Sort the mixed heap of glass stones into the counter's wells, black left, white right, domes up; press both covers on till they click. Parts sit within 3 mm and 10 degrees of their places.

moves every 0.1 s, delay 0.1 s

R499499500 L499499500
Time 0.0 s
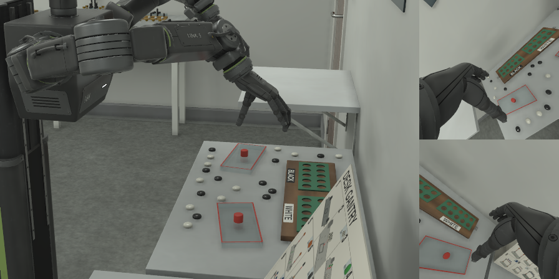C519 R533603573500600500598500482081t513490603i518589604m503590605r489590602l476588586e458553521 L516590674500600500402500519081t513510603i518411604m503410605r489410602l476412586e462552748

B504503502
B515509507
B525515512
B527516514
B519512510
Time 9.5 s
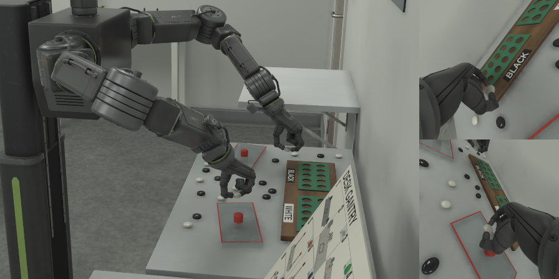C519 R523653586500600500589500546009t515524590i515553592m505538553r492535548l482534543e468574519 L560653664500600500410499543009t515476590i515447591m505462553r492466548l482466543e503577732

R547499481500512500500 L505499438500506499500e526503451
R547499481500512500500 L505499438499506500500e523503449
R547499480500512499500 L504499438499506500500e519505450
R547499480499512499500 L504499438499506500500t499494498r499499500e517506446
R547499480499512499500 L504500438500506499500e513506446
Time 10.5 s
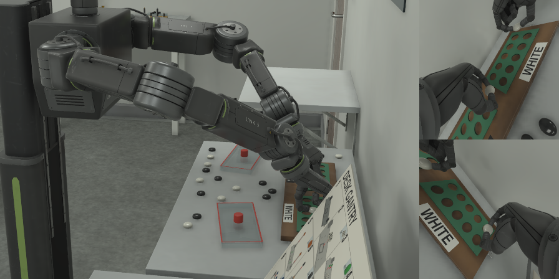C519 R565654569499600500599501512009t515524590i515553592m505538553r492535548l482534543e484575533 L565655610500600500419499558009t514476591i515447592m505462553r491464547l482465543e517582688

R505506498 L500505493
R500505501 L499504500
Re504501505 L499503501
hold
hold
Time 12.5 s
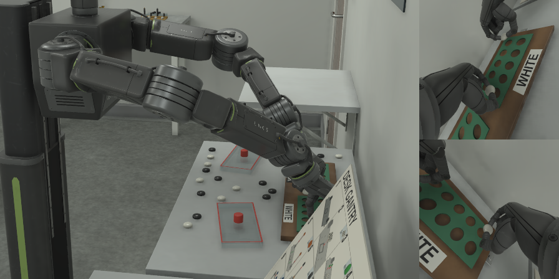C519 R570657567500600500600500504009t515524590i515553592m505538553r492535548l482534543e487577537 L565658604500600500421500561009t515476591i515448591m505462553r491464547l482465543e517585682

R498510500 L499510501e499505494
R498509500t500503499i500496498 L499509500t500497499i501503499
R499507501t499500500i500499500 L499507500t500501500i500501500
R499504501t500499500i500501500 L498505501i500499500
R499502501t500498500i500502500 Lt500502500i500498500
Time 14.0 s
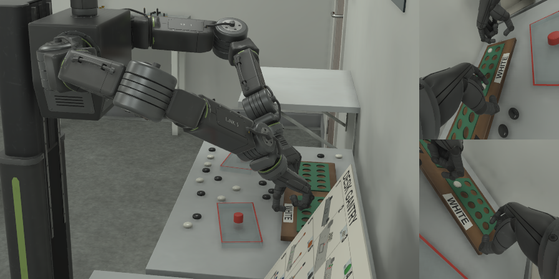C519 R548653569501600500597500523016t514519590i514560592m505536561r492534554l482533549e474573523 L547653608501600500435501576017t514481591i514440592m505464562r491466553l481466548e517579694

R435500508500485501500e461507474 L444500514500515501500r500500502l501500501
R435500508500485501500 L444500514500515501500
R435500508500485501500e456509478 L444500513500516501500
R436500507501484501500e456509482 L445501513500516501500l500501501
R436503507501484501500e455510484 L445503513500516501500
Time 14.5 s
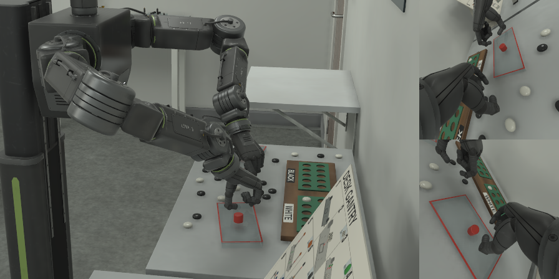C519 R521653572501600500590500544016t514519590i514560592m505536562r492534555l483533550e456575512 L524653614500600500454500589017t514481591i514440592m505464562r491466555l482466549e515580704

R436507507500484501500e456510487 L444508513500515501500
R442511507500486501500 L450512512500515501500
R454514506500487501500 L461514510500513500500
R470514505500490501500 L475513507500510500500
R485512503e492507498 L487510504
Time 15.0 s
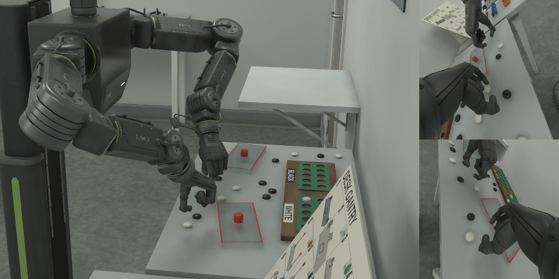C519 R497656575500600500578500563016t514519590i514560592m505536562r492534555l483533550e438579507 L503657619500600500474500597017t514481591i514440592m505464562r491466555l482467550e514583709

R494507502e498506500 L495506502
R498503501500499500500 L498503501
hold
R499500501
hold
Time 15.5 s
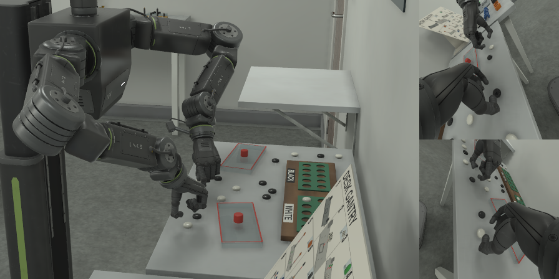C519 R493659576500600500574500567016t514519590i514560592m505536562r492534555l483533550e436581507 L500660620500600500479500598017t514481591i514440592m505464562r491466555l482467550e513586709

hold
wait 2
R500510500 L501511500
R501520499t500503500i500497500 L502521499t500497499i500503500e500511493
R501524499t501505500i501495500 L501524500501500500500t501495499i501505500e500512493
R500519500i501495500 L501519500i501505500e500510495
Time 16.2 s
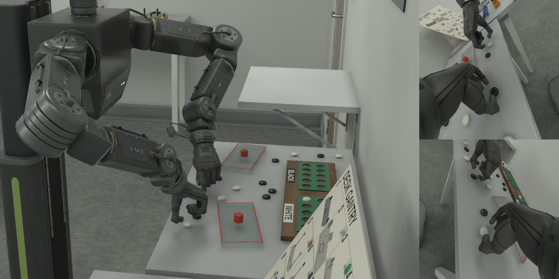C519 R493664575500600500574500567014t514520590i514559592m505536562r492534555l483533550e438582507 L500664620500600500479500598015t514480591i514442592m505464562r491466555l482467550e513588709

R499511501i501495500 L499511501i501505500
Ri500495500 Lt500498500i500505500
Rt500498500i500499500 Lt500502500i500501500
Rt500501499i501497499m500500499r500500499l500500499 Lt500499499i500503499m500500499r500500499l501500499
R499502500t500505498i501495498m500500497r500500497l500500498 Lt500495498i501505498m500500497r500500497l501500498
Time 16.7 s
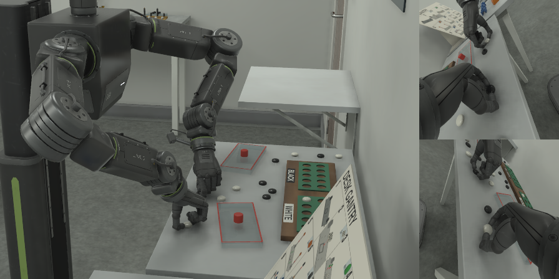C519 R493667576500600500574500567010t514522590i515554591m505536562r492534555l483533550e440584508 L500667620500600500479500598010t514478590i515446591m505464562r491466555l482467550e513590707

R499501500 L500501501
R499496500t500506498i500494498m500500497l501500498 L500496501t500494499i501506499m500500497l501500498
R499490500m500500497r500500498l501500498 L500491501m500500497r500500498l501500498
R500486500i501493498r500500498 L500486501r500500498
R504483500500501500500m500500497r500500498l500500498 L504483502500498500500t500497499i500504499m500500497r500500498l500500498
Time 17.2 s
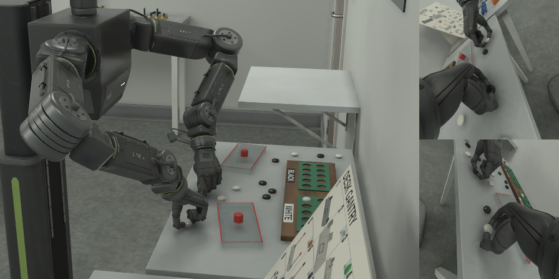C519 R493666575500600500574500567008t514524590i515553591m505536557r492534552l483533547e439584508 L501666620500600501479499598008t514476591i515447591m505463557r492466552l483467547e513589707

R519479499500504500500 L522479505500493500500t500499499i500502500r500500498
R536477498500508500500m500500498r500500498l500500498 L542475508500487500500m500499498r500499498l500499499
R549478497500510500500 L557476511500484500500m500499500r500499499e499473512
R553481497500511500500m500501498r499501498l500501499 L563480512500482500500i500502499r500499500e499476509
R554484496500511500500 L564485513500481500500e500479504
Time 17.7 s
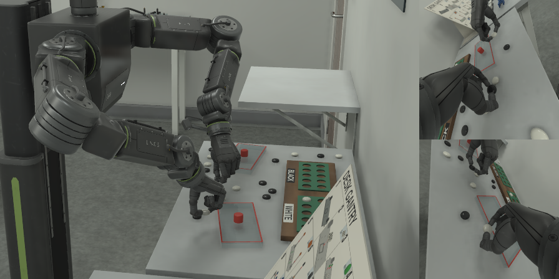C519 R506657574499600500580500560008t514524590i515553592m505536555r492533549l483533544e443581508 L515657622500600501465499594009t514476591i515447592m505463555r492466549l482466545e513581711

R553487496500512499500 L563489513500481499500t500498499
R554490496500512499500 L562493512500481499500t501497498i501503498
R553495496500512499500r500501499l500501499e536497516 L562496512500481499500i501504498m500500499r500499499l500499499
R554498496500511499500 L563498512500481499500t501496498r500499498
R554499495499511499500 L563499513500481499500t500496498i501505498m500500498l500499499e504499487
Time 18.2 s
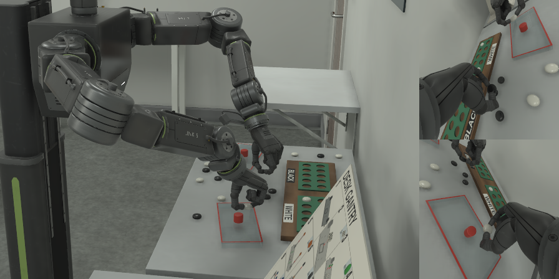C519 R529653572499600501589500546008t514524590i515553592m505537553r491535548l482534543e457579513 L543653627499600501440499580009t515476590i515447591m505462555r492465549l482466545e514575711

R554499496499511499500 L563500513500481499500t500495498i501506498l500499499e505500483
R553500496499511499500 L563500512500481499500t500495497r500499499
R553504496500512499500 L563504512500481499500t500493497i501507498l500500499
R550507495500511499500 L559507511500482499500m500500499
R536508497500510499500 L542508508500483499500
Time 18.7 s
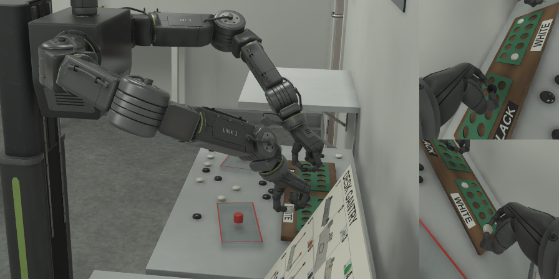C519 R553654569499600501595501530008t514524590i515553592m505537553r492535547l482535543e472579522 L570654632499600500420499561008t515476591i515448592m505462553r492464548l482465543e516576704

R519507498499509499500 L522507505500486499500
R506506499 L507506502500491499500
R500504500 L500505501t500494497i501506498
R499503500 L499504500500498499500t499496498i500504499
L499502500i500503499m500500502r500501501l500500501
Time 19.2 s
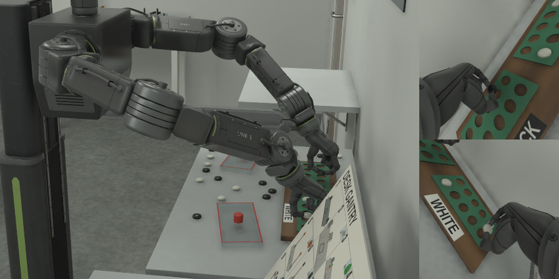C519 R560657569500600500598500521008t514524590i515553592m505537553r492535547l482535543e478582528 L579657633499600500412499547008t515476591i515448592m505462552r492464547l482465543e517580698

Ll501501502
Lt500497498m500500503r500501502
hold
hold
L499492512e500492506
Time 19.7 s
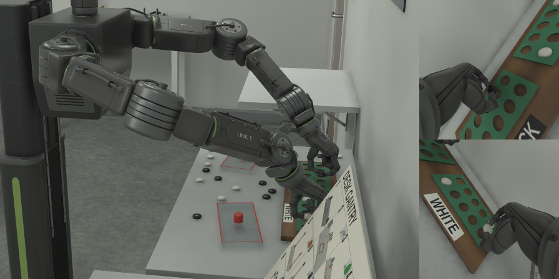C519 R560657568500600500598500521008t514524590i515553592m505537553r492535547l482535543e478583528 L579657633500600500412500547008t514476591i515448592m505463556r492465549l482466545e516581698

L500487522
L501491527
L500501523
L500507515
L500508507
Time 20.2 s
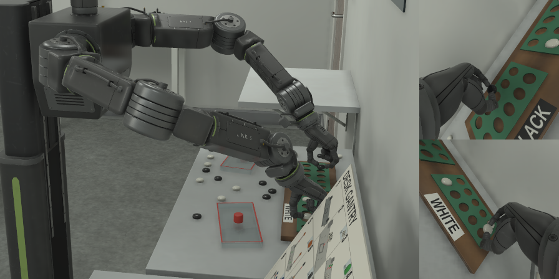C519 R560657569500600500598500521008t514524590i515553592m505537553r492535547l482535543e478583528 L580655641500600500412500547008t514476591i515448592m505463556r492465550l482466545e516578704

hold
hold
hold
hold
R511492510500506500500 L499504502
R523487519500511500500e521497523 L500508504
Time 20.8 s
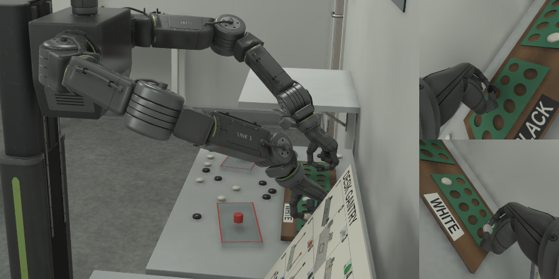C519 R560657568500600500598500521008t514524590i515553592m505537553r492535547l482535543e478583528 L580657642500600500412500547008t514476591i515448592m505463556r492465550l482466545e515579704

R529492524500514500500e526499531 L500511504
R525502521500513500500 L500511503i500503499
R515507513500509500500 L499508501t500499500i500501500
R507507506 L498506500t500501500i500499500
L498503500t500502500i500499500
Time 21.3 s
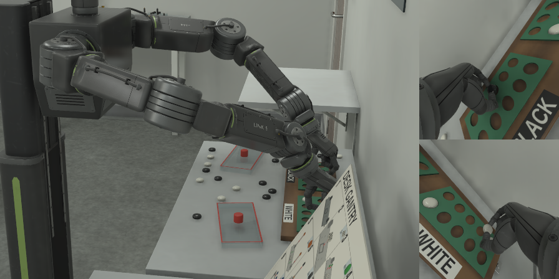C519 R570656576499600500600501505009t514524590i515553592m505537553r492535547l482535543e487583538 L581661643500600500412500547009t514476591i515447593m505463556r492465550l482466545e515582704

L498500500t500502500i500498500
L499494500t500503500i500497500
L497487499501501500500t499505500i499492500m500500501r500500501l500500501
L486478491500506500500t499503499i499494499m500501504r500501502l500500502
L472473481500512500500r500502503l500500503e499480508
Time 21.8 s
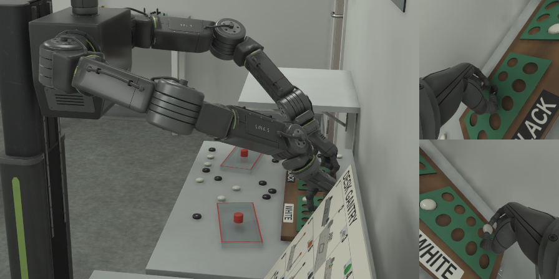C519 R571657576500600500600500504009t514524590i515553592m505537553r492535547l482535543e488584539 L580661643500600500412500547015t514480591i514443592m505463556r492465550l482466545e515582704

R498499500 L459478471500516500500i500500499m500500504r500502503e500481504
L450488465500518500500m500500503
L445496463500519500500r500500502l500500501
L443499461500519500500
L443504461500519501500m500500501r500499502l500501502
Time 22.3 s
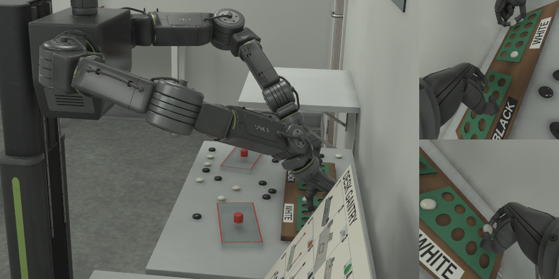C519 R571657576500600500600500504009t514524590i515553592m505537553r492535547l482535543e487584539 L564653632501600500424500565017t513482590i514440591m505463562r492467554l482466548e515575706

L444509462500518501500
L454513468500517501500e504507482
L466514477500515500500
L480513487
L490509495
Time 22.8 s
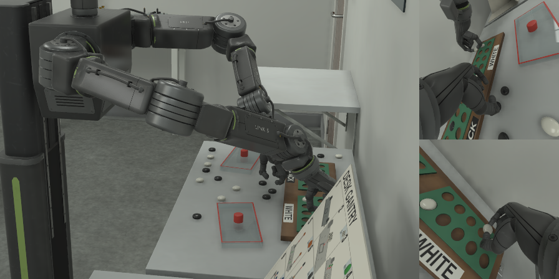C519 R571657576500600500600500504009t514524590i515553592m505537553r492535547l482535543e487584539 L543657617501600501443500582017t513482590i514440591m505463562r492466555l482467550e516578701

L496505499
hold
hold
hold
R499504500 L499511501499500501500
R499508499 L499521501t501498500i500502500
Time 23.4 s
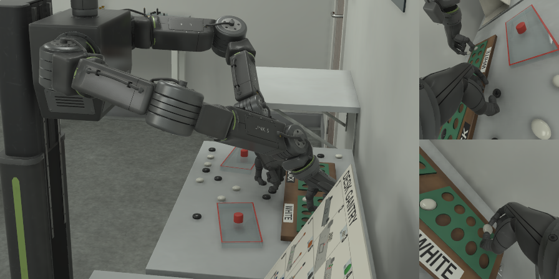C519 R571657576500600500600500504009t514524590i515553592m505537553r492535547l482535543e487584539 L541660616500600501446500584017t513482590i514440591m505463562r492466555l482467550e516580700

R499511499 L499525501t501496500i500505500
R499510499t501504499i501495498r500501500 L499519501
R498508500t500501499i500498499 L499511501t500496500i500505500
R498506501500500499500t500499500i500501500r500499500 Li500505500
Rr500499500 L498503501i500504501
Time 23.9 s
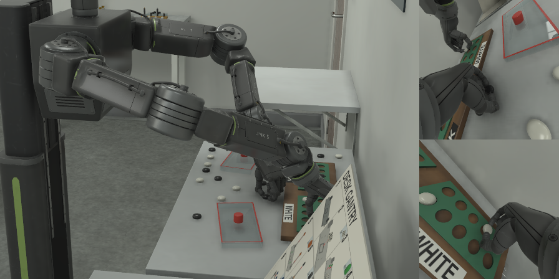C519 R571661576499600500600500504009t515524591i515553592m505537553r492536547l482535543e488587539 L541667616500600500446500584011t514478590i515445591m505463562r492466555l482467550e516585699

Rt500497500i500502500 Lt500501500i500500501
R500494500t499495500i499506500m500499504r500500503l500500502 Lt500498499i500502499m500500498r500500498l500500499
R497487502500499500500t499496500m500500505r500499503l500499503 L498502501t501495498i501504498m500500497l501500498
R486477508500493500500m500500505r500499506l500498505e494484489 L498497501r500500497
R473472517500486500500m500500505e490478483 L499491501t501495499i501506499m500500497l501500498
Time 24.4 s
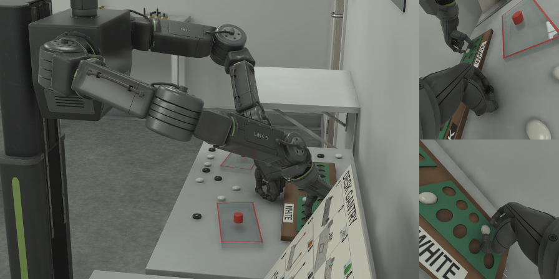C519 R570661576500600500600500504016t514519590i514558592m505537556r492534550l482534545e487587539 L541667616500600500446500584009t514476589i515446590m505463561r492466554l482467549e516586699

R459478525500481500500m500500504l500500502 L500484501r500500498l500500498
R450488531500479500500m500500503r500500502l501500501 L503478503500499499500t500497499i500504499m500500497r500500498l500500498
R444496533500478501500l501500501 L518477510500493500500t500499499i500502499r500500498l500500498
R443499535500477501500 L535478518500488500500m500500498
R443500535500477501500r500500501l500500501e490498489 L546481523500484500500r499499499l500499499e500485504
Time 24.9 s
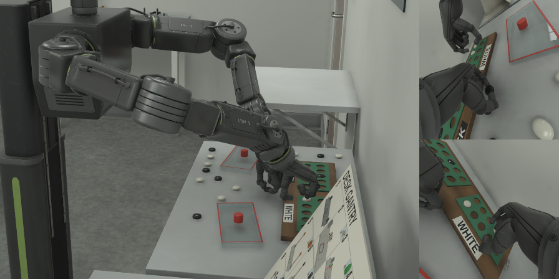C519 R555653586501600500596499529017t514519590i514560592m505537562r492534555l482533549e481581531 L543661617500600500444500583008t515476590i515447591m505463557r492466551l482467546e516581700

R443501535500478501500l500500501e493498492 L550483525500482500500e500488500
R442500536500478501500e495498495 L551485526500481500500e501491500
R442501535500478501500e497501497 L551488526500482499500t500499500r500499500e501496495
R442505535500478501500e499504499 L552495526500482499500i501504499
R444510534500478501500e502508503 L549503524500482499500t500498499r500499499
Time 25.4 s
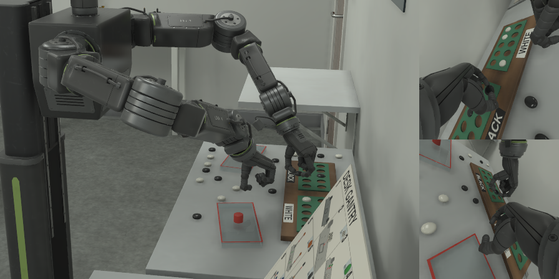C519 R531653601501600500582500558017t514519590i514560592m505537562r492534555l482533550e478580527 L565654627499600500425500566009t515476590i515446591m505463556r491466550l482466545e516576702

R453514529500480501500e504510505 L535507518500483499500t500496498i501505498m500499499r500499498l500500499
R465515521501482501500e505507506 L519507510501486499500m500499498
R480513512 L506506504501491499500t500495498i501506498r500499498l500499498
R490509506500494500500 L501505500t500496498i500505498m500500498
R496504502500498500500 Lt500498499i500503499m500500499
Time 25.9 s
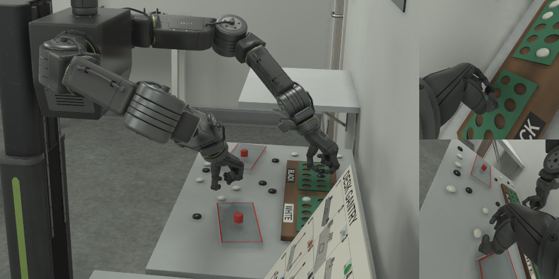C519 R513658612500600500563500578017t514519590i514560592m505537562r492534555l482533550e479584528 L579656633500600500412500548009t515476590i515447591m505462554r492464548l482466544e517579698

Lt500499499i500502499m500500501r500500501l500500501
L498500501r500501502
Lm500500502l501501502
hold
hold
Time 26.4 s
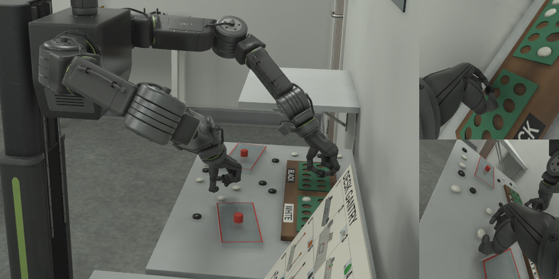C519 R513660612500600500561500579017t514519590i514560592m505537562r492534555l482533550e479585529 L579657633500600500412500547009t515476590i515447591m505462555r492465549l482465544e517579698

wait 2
R500500500 L499499499
Lt500498499
Li501503499
Lt500497499i501504499
Li501505499
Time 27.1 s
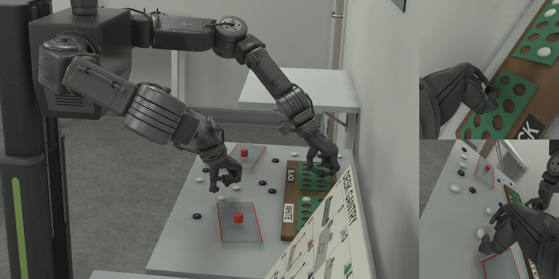C519 R513660612500600500562500579017t514519590i514560592m505537562r492534555l482533550e479584529 L579657633500600500412500547009t515476591i515447591m505462555r492465549l482466545e517579697

Lt500496499l500500499
Lt500496498m500500499r500500499
R499506500 L498502501t500495498
R498516500 L498506501i500504498
R497522500t501505500i501495499 L498509501r500499499l500499499
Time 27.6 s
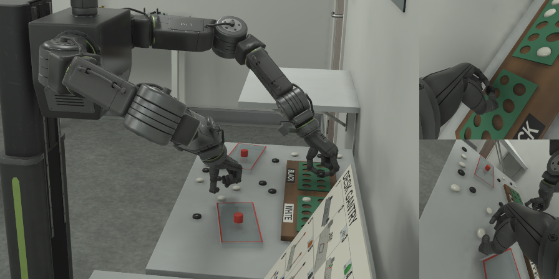C519 R513661612500600500562500579017t514519590i514560592m505537562r492534555l482533550e479585529 L579658633500600500412500547009t514476591i515448592m505462554r492465549l482466544e517579697

R498521500 L499510500m500500499
R498515500i501495500 L499509500t500497499i500502499
R499508500i500495500 L498507500t500500499i500500501m500500501r500501501l500501501
Rt500499500i500499500 L498505500t500501500i500499500m500500501
Ri500499500 Lt500502500i500498500
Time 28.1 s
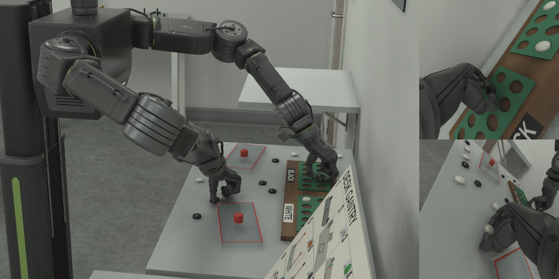C519 R513667612500600500561500579010t514523590i515554591m505537562r492534555l482533550e478590530 L578662633500600500412500547009t514477591i515447592m505462554r492465548l482466544e517582696

Rt500503499i500497499m500500498r500500498l500500498 L499498500t500503500i500498499
Rt501505499i501495499m500500497l501500498 L499491500t500504500i500497500
R499499499r500500497 L493482502499503500500t499504500i499495500m500501503r500500502l500500501
R499493499t501505499i501494499m500500497l501500498 L482474504499508500500t499502500m500501505r500501504l501501502
R499488499i501493498r500500498 L469474505500513500500m500500505l501502503e496477527
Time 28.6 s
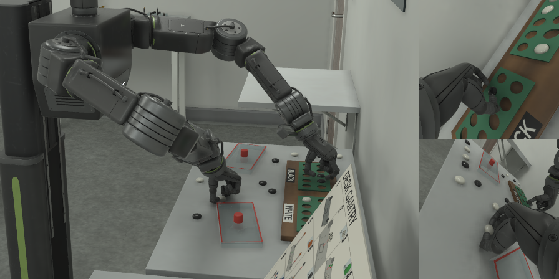C519 R513667612500600500561500579009t515524590i515553591m505537559r492533553l483533548e478590530 L577659633500600500413500549016t514482591i514442592m505463556r492465550l482466545e517581697

R500482500t500505498i501494498m500500497r500500498l500500498 L459482506500516500500t500499500m500500504r500501504e494480530
R508479492500504500500t499503499i500497499r500500498l500500498 L453492507500517501500m500500503r500500502l500500501
R523477479500509500500m500500498r500500498 L450497508500517501500r500500502l500500501
R536478468500514500500r500501499l500501499e494475490 L449499508500517501500l500500501
R543480461500516500500t500502499 L449500508500517501500
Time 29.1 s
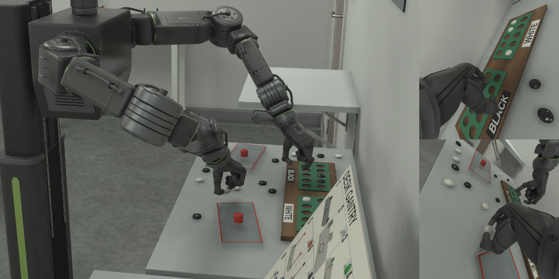C519 R517660608500600500566500575009t514524591i515553592m505537556r492533550l482533545e477585527 L560653636501600500426501567017t514481591i514441592m505463562r492466555l482468548e514574710

R544483460500517500500 L449500508500517501500l500500501
R544487459499517500500 L449500508500517501500e490496521
R544490460500518500500t500503498m500500501r499501500 L449500507500517501500e491493518
R545494459500518499500t500504498i501496498m500501500r499501499 L449500507500517501500l500499501
R545497459500517499500t500505498i501495498m500500499l500501499 L449501507500517501500
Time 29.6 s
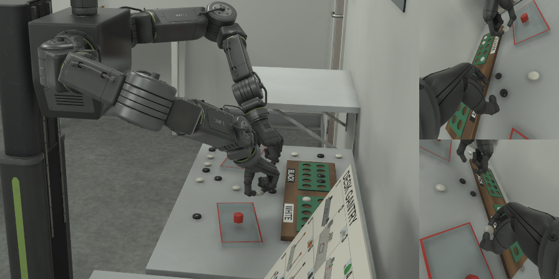C519 R536654590499600501583500556009t514524591i515553592m505537556r492535550l482534545e475577524 L539653640500600500445500583016t514481591i514441592m505463562r492466555l482468549e509573721

R545499459499517499500i501494498m500500498r500501498 L449502508500517501500
R545501459499517499500t501506497i501494497m500500498l500501499 L449504508500517500500
R545505460499517499500i501493497r500501498e514503513 L449508508500517501500
R537508467499516499500l500500499 L455511507500516501500
R523508479499515500500 L464513505500515501500e497508506
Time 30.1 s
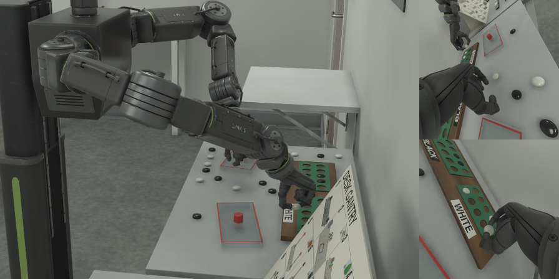C519 R556654573500600500594500533008t515524591i515552591m505537553r491536548l482535543e477577526 L518655643500600500467500594016t514481591i514441592m505463562r492466555l482467550e505573729

R510507490500512500500e505505506 L476513503500511501500e498509502
R502506497e503506503 L487510501500507500500e499508499
R499504500t499504498i500496498 L494506501500503500500
Rt499502499i500498499r500500501l500500501
R499500501499500499500m500500501 L499501500
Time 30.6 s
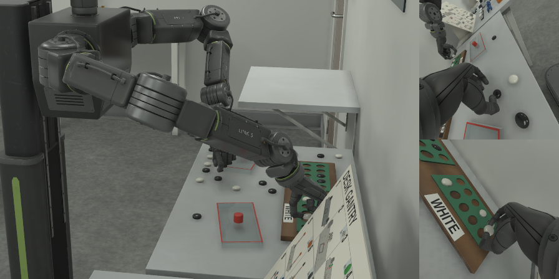C519 R560657569500600500598500521009t515524591i515553591m505537553r491536547l482535543e480579529 L511659644500600500479500598016t514481591i514441592m505463562r492466555l482467550e504577731

Rm500500502r500499502l501499502
hold
hold
R498504500 L500511500
R498508501 L501522501t501497500i501503500
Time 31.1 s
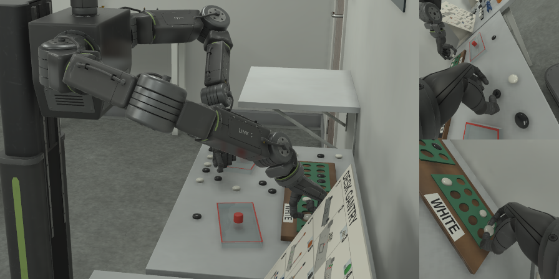C519 R560657569500600500598500521009t514524591i515553591m505537555r492535549l482534545e480579529 L511660644500600500479500598016t514481591i514441592m505463562r492466555l482467550e504577731

R498511501501500500500 L501525501t501495500i501505500
R499510501m500500501 L500520501
R499508500t500501500i500499500m500500501 L499511500i500505500
R498506500t500499500i500501500m500500499 Lt500499500i500503500
R499504500t500498500i500502500m500500499 Lt500501500i500502500
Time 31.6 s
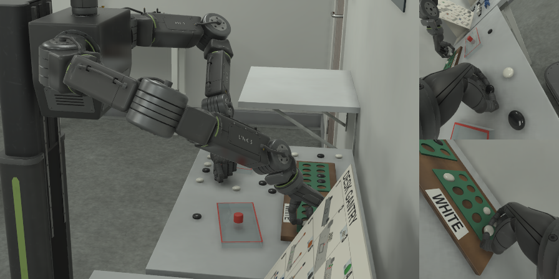C519 R560662569500600501598500521009t514524591i515553592m505537556r492535549l482534545e480582529 L511667644500600500479500598010t514477590i515446591m505463562r492466555l482467550e504582729

R499501501t500498500i500503500 Lt501498499i501503499m500500498r500500498l500500498
R500494501t499496500i499505500m500500502r500500501l500500501 Lt501495498i501505498m500500497l501500498
R497487501500499500500m500499504r500499502 L499502501r500500497
R489477503500496500500t500498500m500500505r500498503l500500501 L499497501t501495499i501506499m500500497l501500498
R478473506500493500500m500500505r500498503l500500501 L499492501r500500498
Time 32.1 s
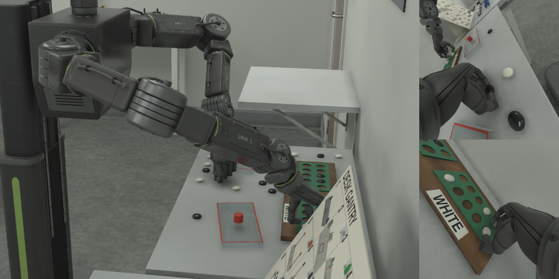C519 R560660569500600501598500522016t514519591i514559592m505537558r492534551l482534546e480582529 L511667644500600500479500598008t514476589i515447590m505463559r492466553l483467548e504583729

R467478509500491500500i500501500m500500503l500500501e482484482 L500488501
R459487511500490500500r500500502l500500501e482489483 L504485500500498500500t500495498m500500497r500500498l500500498
R455495512500490501500m500500501l500500501 L519480500500493500500
R454499513500490501500l500500501 L537476500500488500500r500500498l500500498
R454500513500490501500r500501501l500500501 L550476500500485500500m500500498r499499498e506476492
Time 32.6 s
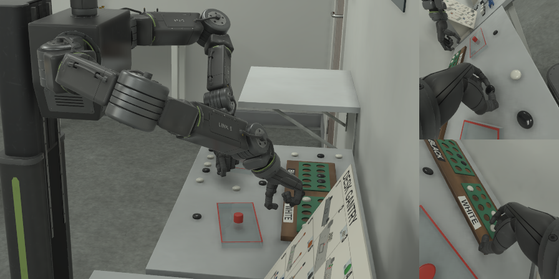C519 R545653573501600500594499534017t514519591i514560592m505537562r492533554l482534547e472577522 L515662644500600500475500597008t515476590i515447591m505463555r492467550l482467545e504579730

R454501513500490500500r500501501l501499503 L555480500500483500500e508479488
R454501513500490500500 L555484500500483500500
R454501513500490501500r500500501 L555486500500483499500m500499499r500499499l500499499
R454500513500490501500 L555490500500483499500
R454500514500490501500 L556495500500482499500
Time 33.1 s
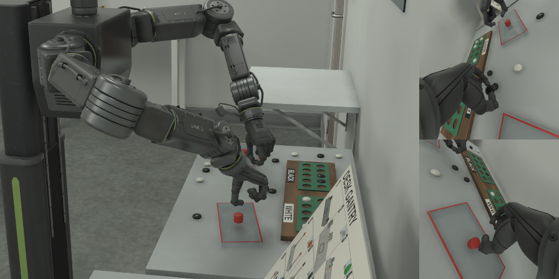C519 R526653579501600500588500548017t514519591i514560592m505537562r492534555l482533550e463577516 L538654644499600500452500588009t515476590i515447592m505463553r492465548l482466544e507571725

R454501514500490501500 L556498500500482499500e512502477
R454503513500489501500 L555500500500482499500
R455506513501489500500 L555504500500483499500
R456510512501490500500 L552507500500483499500
R463512511500491500500 L538508500500484499500
